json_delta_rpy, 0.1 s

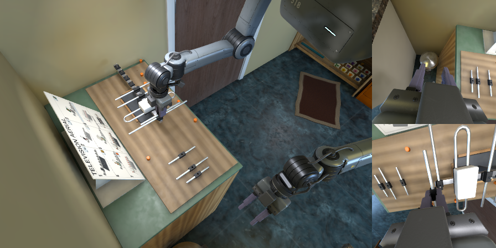R 472 -172 172, 0 0 -100, 21 -98 0, 15. L 371 317 207, 63 11 -77, 17 -99 0, 44. Base. Camera 642 371 967, -25 -48 -84, -91 42 4

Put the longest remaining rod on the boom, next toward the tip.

{"right": {"position": {"x": 4.9, "y": -22.8, "z": 1.4}, "grip": 0.00}}
